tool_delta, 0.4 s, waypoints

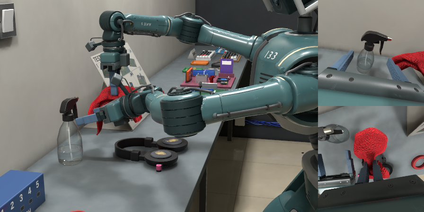R -136 313 1366, 1 100 0, 26 0 97, 11. L -202 364 1258, -89 31 34, 36 -1 93, 93. Base. Camera 510, 0 26 97, 100 1 0

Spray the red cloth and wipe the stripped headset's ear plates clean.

R531501487500501504495 L500500500500500500500 B500500500
